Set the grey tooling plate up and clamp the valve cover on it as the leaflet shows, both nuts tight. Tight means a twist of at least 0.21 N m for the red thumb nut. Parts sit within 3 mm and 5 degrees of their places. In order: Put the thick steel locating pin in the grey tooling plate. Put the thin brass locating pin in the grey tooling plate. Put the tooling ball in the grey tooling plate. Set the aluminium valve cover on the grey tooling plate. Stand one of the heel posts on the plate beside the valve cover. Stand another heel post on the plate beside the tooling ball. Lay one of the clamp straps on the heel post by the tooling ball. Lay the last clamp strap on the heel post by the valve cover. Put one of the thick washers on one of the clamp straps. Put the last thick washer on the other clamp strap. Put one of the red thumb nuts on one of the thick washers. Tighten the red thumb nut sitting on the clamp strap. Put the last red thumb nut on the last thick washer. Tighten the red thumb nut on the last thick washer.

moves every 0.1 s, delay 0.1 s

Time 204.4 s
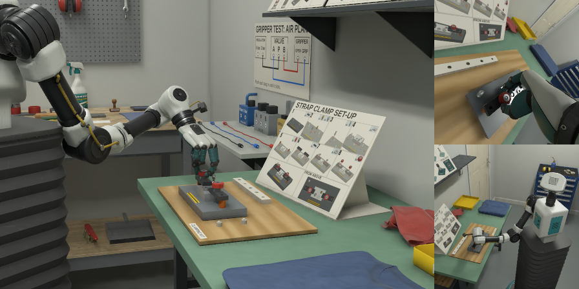C511 R492597648500600499572499430022t509527624i525563625m506566625r490543556l478542551e418568611

hold
Rt515520494
Rt513517495i497491497m500491496
Rt505507499i499496499m500496499
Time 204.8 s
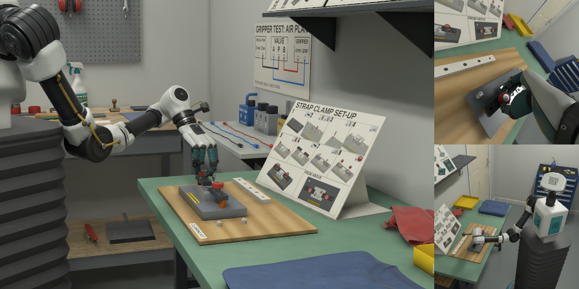C511 R492597647500600500570499429023t510527624i525563625m506566625r490543556l478542551e418568611

Rt499500500i500501500m500501500
Rt499497500i500503500m500503500
Rt500496500i500505500m500505500
Rt503494500i499509500m500507500r500499504l501498503
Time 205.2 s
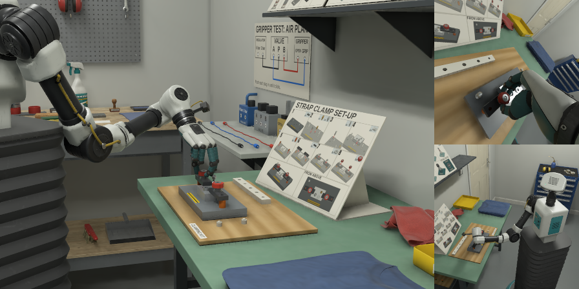C511 R492596647500600499570499429028t509524624i525566626m506568625r490543556l478542551e418568611

Rt504496500i499507500m500504500l500499503
Rt504498500i499504500r500498507l500499503
Rr500499504l501497504
Rt502501500l501498504
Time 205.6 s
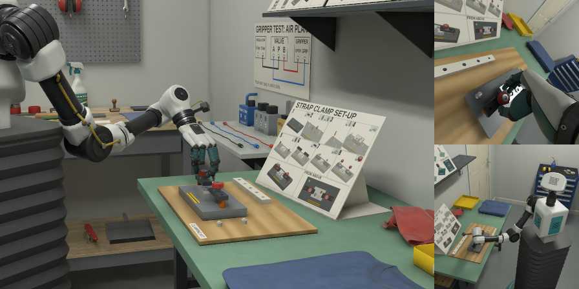C511 R492596647500600500570500429038t514520624i524573625m506573625r490540562l478540555e419568611

Rr500500502
Rr500500502
Rr500500502l500500502
Rr500500502
R498497500500496500500
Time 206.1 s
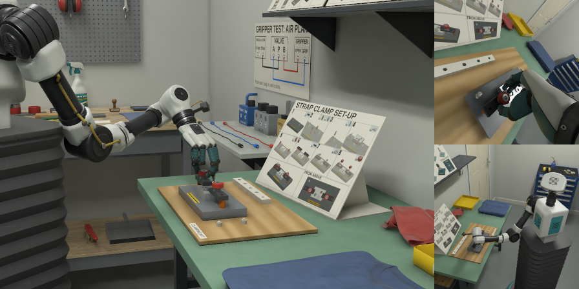C511 R492596647500600500570500429037t515521624i524573625m506573625r490540565l478539559e419568611

R498492500500486500500
R498487500500476500500t500490501i500509500m500510500
R499484500500469500500t500488501i500511500m500512500
R499483499500466500500t500490500
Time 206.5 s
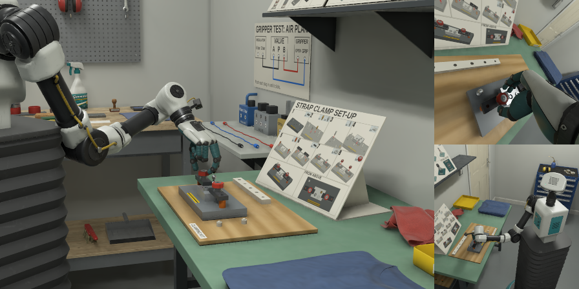C511 R492592647500600500588500453052t515514625i524580626m506580626r490540566l478539559e415571607

R499483499500466500500
R499480500500466500500
R499474500500465500500
R499469500500467499500
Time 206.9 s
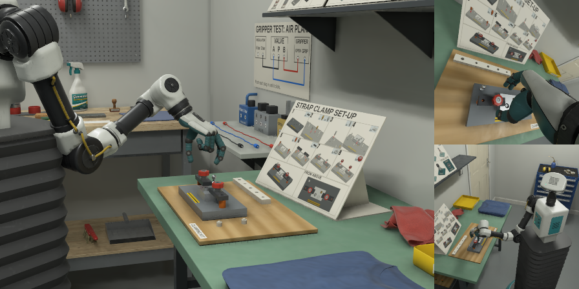C511 R492585647500600499600500500060t515510624i524584625m506585625r490540566l478539559e415574601

R498469500501472500500
R498474500500479500500
R499485500500488500500
hold
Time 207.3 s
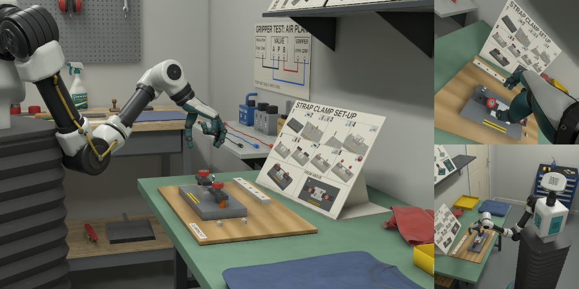C511 R492575647500600500596500530060t515510624i524584625m506585625r490540566l478539559e419574599

hold
R498499500
hold
hold
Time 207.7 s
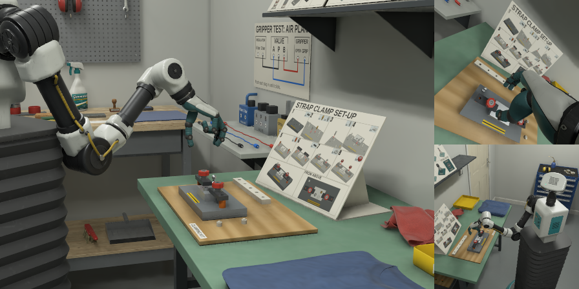C511 R492575647500600500595500531060t515510624i524584625m506585625r490540566l478539559e420574599

hold
hold
hold
hold
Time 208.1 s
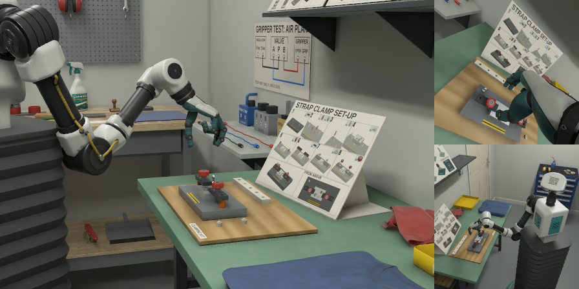C511 R492575647500600500595500531060t515510624i524584625m506585625r490540566l478539559e420574599

done
